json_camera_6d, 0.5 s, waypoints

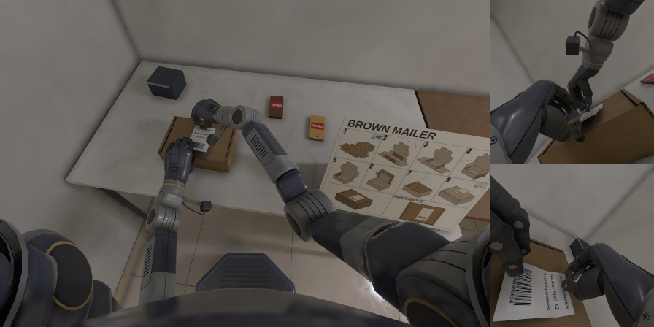R -161 -143 763, -35 23 91, -72 -68 -10, 7, tips 18 35 125, 21 56 125, 4 56 125, -13 58 122, -28 60 109. L -166 -43 686, 10 -42 90, -7 90 43, 22, tips 14 -27 124, 20 -63 126, 4 -63 125, -12 -64 121, -28 -66 110. Base. Head 0 60. Camera 682, 0 -50 -87
{"right": {"position": [-0.161, -0.143, 0.763], "rotation": [-0.597, 0.692, -0.406, -0.722, -0.684, -0.105], "gripper": 0.007, "thumb": [0.018, 0.035, 0.125], "index": [0.021, 0.056, 0.125], "middle": [0.004, 0.056, 0.125], "ring": [-0.013, 0.058, 0.122], "little": [-0.028, 0.060, 0.109]}, "left": {"position": [-0.166, -0.043, 0.686], "rotation": [0.993, 0.106, -0.057, -0.071, 0.900, 0.431], "gripper": 0.022, "thumb": [0.014, -0.027, 0.124], "index": [0.020, -0.063, 0.126], "middle": [0.004, -0.063, 0.125], "ring": [-0.012, -0.064, 0.121], "little": [-0.028, -0.066, 0.110]}, "base": [0.000, 0.000, 0.000], "head": [0.008, 1.050]}

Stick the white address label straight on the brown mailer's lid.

{"right": {"position": [-0.159, -0.139, 0.774], "rotation": [-0.597, 0.695, -0.401, -0.726, -0.680, -0.098], "gripper": 0.018, "thumb": [0.005, 0.024, 0.126], "index": [0.021, 0.057, 0.125], "middle": [0.004, 0.057, 0.125], "ring": [-0.013, 0.058, 0.122], "little": [-0.028, 0.060, 0.109]}, "left": {"position": [-0.233, -0.029, 0.648], "rotation": [0.993, 0.106, -0.058, -0.071, 0.901, 0.428], "gripper": 0.019, "thumb": [0.015, -0.029, 0.124], "index": [0.020, -0.063, 0.126], "middle": [0.004, -0.063, 0.126], "ring": [-0.012, -0.064, 0.121], "little": [-0.028, -0.067, 0.110]}, "base": [0.000, 0.000, 0.000], "head": [0.010, 1.050]}
